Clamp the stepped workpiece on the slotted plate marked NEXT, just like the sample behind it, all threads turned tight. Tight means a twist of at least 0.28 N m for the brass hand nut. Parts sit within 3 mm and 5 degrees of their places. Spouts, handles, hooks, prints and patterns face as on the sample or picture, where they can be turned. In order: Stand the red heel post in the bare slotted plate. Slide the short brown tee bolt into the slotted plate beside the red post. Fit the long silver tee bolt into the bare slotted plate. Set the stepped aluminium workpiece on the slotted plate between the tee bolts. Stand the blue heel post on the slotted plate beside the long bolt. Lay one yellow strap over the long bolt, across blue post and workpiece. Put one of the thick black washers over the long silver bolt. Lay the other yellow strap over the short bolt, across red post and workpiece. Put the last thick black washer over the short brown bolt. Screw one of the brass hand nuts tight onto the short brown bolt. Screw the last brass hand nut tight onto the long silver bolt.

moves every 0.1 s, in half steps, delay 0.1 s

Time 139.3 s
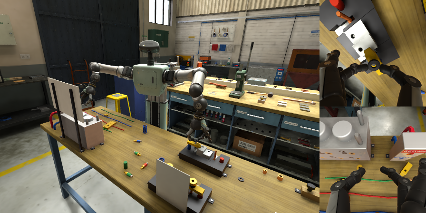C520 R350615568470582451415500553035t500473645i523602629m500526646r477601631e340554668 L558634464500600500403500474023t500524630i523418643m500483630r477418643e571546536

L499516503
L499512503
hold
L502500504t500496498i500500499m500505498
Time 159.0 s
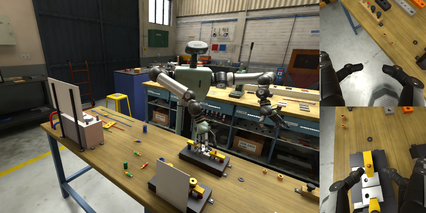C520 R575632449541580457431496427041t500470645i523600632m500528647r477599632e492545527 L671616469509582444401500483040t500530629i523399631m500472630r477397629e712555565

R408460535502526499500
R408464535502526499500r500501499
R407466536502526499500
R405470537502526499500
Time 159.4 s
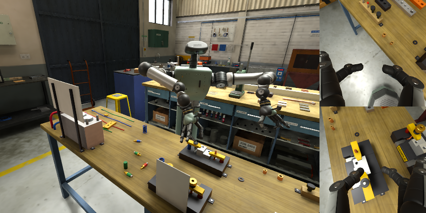C520 R555623457532580450418497443041t500470645i523600631m500528647r477602629e476538535 L671616469509582444401500483040t500530629i523399631m500472630r477397629e712555565

R405474537502526499500
R404478535502528499500e447484545
R402482536502528499500e451484548
R403486537502528499500
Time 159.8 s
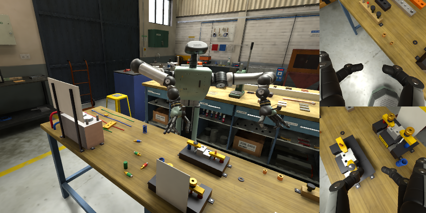C520 R534618464522581445408498461041t500470645i523600631m500528647r477603629e461534546 L671616469509582444401500483040t500530629i523399631m500472630r477397629e712555565

R403490537502528499500
R400494536502528499500
R401498538502528499500
R407498536502526499500
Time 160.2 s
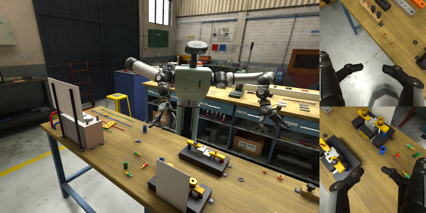C520 R512616472510581443402500482041t500470645i523600631m500528647r477603629e450534558 L671616469509582444401500483040t500530629i523399631m500472630r477397629e712555565

R412498534502524499500e467506546
R429500527500520500500
R452500520500516500500
R474500511
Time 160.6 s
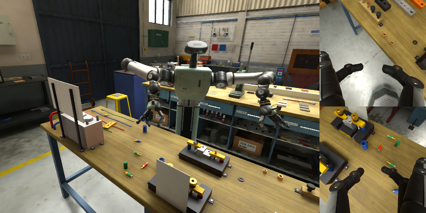C520 R494616479501581442400501499041t500470645i523600631m500528647r477603629e441536570 L671615469510582444401500483040t500530629i523399631m500472630r477397629e712554565

hold
R499498503
hold
hold
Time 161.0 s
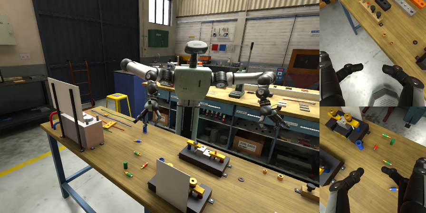C520 R490616480499582442400500503041t500470645i523600631m500528647r477603629e440537571 L671616469510582444401500483040t500530629i523399631m500472630r477397629e712554565

B500500494
B500500483
B500500468
B500499455
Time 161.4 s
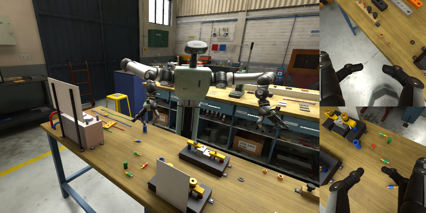C520 R486615483496582442400500507041t500470645i523600631m500528647r477603629e439537574 L666616466507582444401500486040t500530629i523399631m500472630r477397629e710554562

B500499444
B500500436
B500500431
B500499428
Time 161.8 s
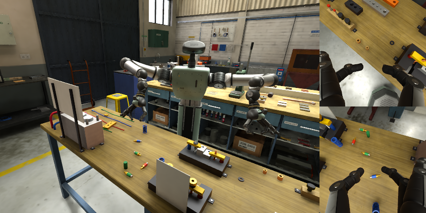C520 R462616501486582444403500524041t500470645i523600631m500528647r477603629e433537597 L637616452497582443400500504040t500530629i523399631m500472630r477397629e699554540

B500499430
B500500434
B500500442
B500499451
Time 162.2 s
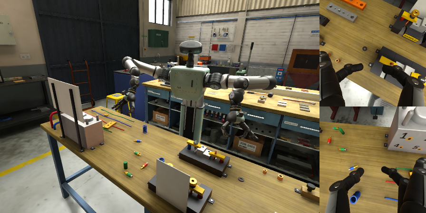C520 R440616527475582448410501544041t500470645i523600631m500528647r477603629e432537628 L600615443486582445403500525040t500530629i523399631m500472630r477397629e679554516

B501499464
B501500478
hold
hold
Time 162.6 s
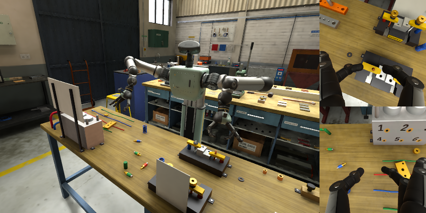C520 R431616540470582451415501552041t500470645i523600631m500528647r477603629e433537644 L583615441481582447406500534040t500530629i523399631m500472630r477397629e666554504

hold
hold
hold
L501500502
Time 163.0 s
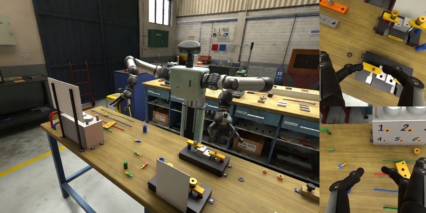C520 R432616540470582451415500552041t500470645i523600631m500528647r477603629e433537644 L584616441481582447406500534040t500530629i523399631m500472630r477397629e666554504

L509508494504498498500
L519520488510494498500
L530536477518490497500
L539550469524486497500
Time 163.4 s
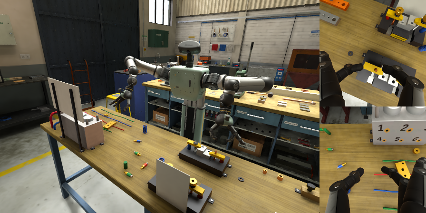C520 R432616540470582451415500552041t500470645i523600631m500528647r477603629e433537644 L586619438483585451405499531040t500530629i523399631m500472630r477397629e666554503

L543558463528484495500
L547560461530482494500
L549560461530482494500
L549560461530482494500
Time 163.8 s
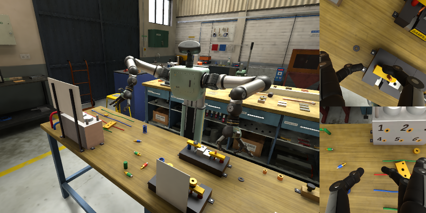C520 R432616540470582451415500552041t500470645i523600631m500528647r477603629e433537644 L596633430492595470402497518040t500530629i523399631m500472630r477397629e659552499

L549560461528484495500
L547558461527484493500
L542554466524486495500
L534546471518488497500
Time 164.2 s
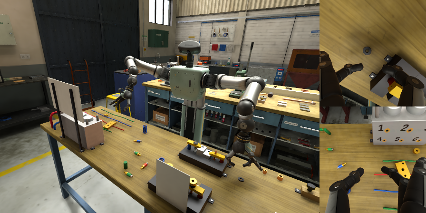C520 R432616540470582451415500552041t500470645i523600631m500528647r477603629e433537644 L606647421498600492400499506040t500530629i523399631m500472630r477397629e645552490

L524536484512492497500
L512526493506496498500
L506518500e480528493
L501512502
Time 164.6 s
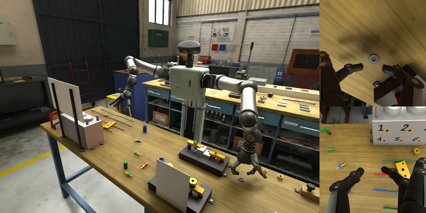C520 R432616540470582451415500552041t500470645i523600631m500528647r477603629e433537644 L611655418500600500400500500040t500530629i523399631m500472630r477397629e632557485

L502508504
L499504503
hold
hold
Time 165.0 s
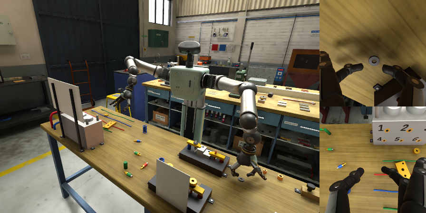C520 R432616540470582451415500552041t500470645i523600631m500528647r477603629e433537644 L611657418500600500400500500040t500530629i523399631m500472630r477397629e632560485

hold
hold
hold
L500496504
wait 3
L498510501
L496522502
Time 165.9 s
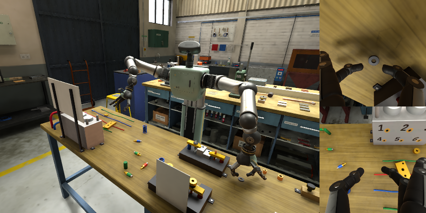C520 R432616540470582451415500552041t500470645i523600631m500528647r477603629e433537644 L611657418500600500400500500040t500530629i523399631m500472630r477397629e632560485

L496522502
L499516503
L502508504
hold
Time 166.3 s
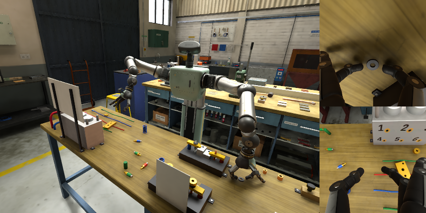C520 R432616540470582451415500552041t500470645i523600631m500528647r477603629e433537644 L610662418500600500400500500040t500530629i523399631m500472630r477397629e631563485

hold
Lt500498500i500498498m500502500
Lt500495500m500505500
Lt500495500
Lt500496500i500498498m500505500
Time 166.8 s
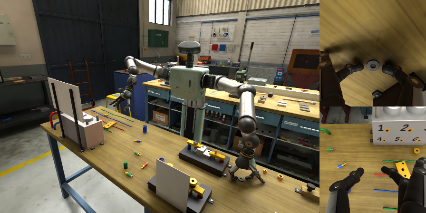C520 R432616540470582451415500552041t500470645i523600631m500528647r477603629e433537644 L610662418500600500400500500037t500528629i523399631m500474630r477397629e631563485

Lt500497500m500505500
Lm500505500
Lt500497500m500505500
Lt500497499m500505500
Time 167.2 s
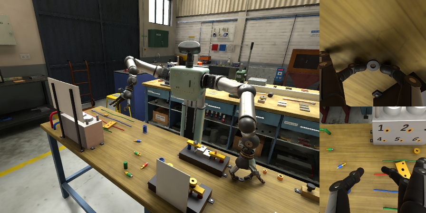C520 R432616540470582451415500552041t500470645i523600631m500528647r477603629e433537644 L610662418500600500400500500027t500524629i523400632m500480630r477397629e631563485

Lt500496499m500505500
Lt500500499m500502499
Lt500498498i500499499m500505497r500503503
Li500503502r500506505
